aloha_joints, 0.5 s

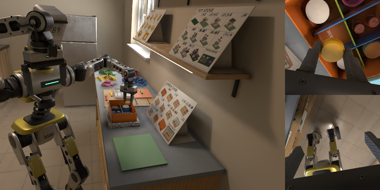R joints 153 27 -129 75 141 -103 34, 421 -197 453, 0 0 -100, 0 -100 0, 110. L joints 74 107 -77 122 -88 85 -65, 269 456 134, 0 0 -100, -99 -17 0, 41. Torso joints 390. Base. Camera 1041 -544 697, -51 78 -37, 82 57 7
[1.289, 1.864, -1.349, 2.124, -1.528, 1.483, -1.131, 0.37, 2.664, 0.472, -2.250, 1.304, 2.464, -1.805, 0.600, 1.00, 0.390, 0.000, 0.000, 0.000]

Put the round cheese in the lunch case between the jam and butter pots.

[1.281, 1.895, -1.372, 2.114, -1.535, 1.459, -1.171, 0.35, 2.663, 0.473, -2.251, 1.308, 2.463, -1.802, 0.601, 1.00, 0.391, 0.000, 0.000, 0.000]
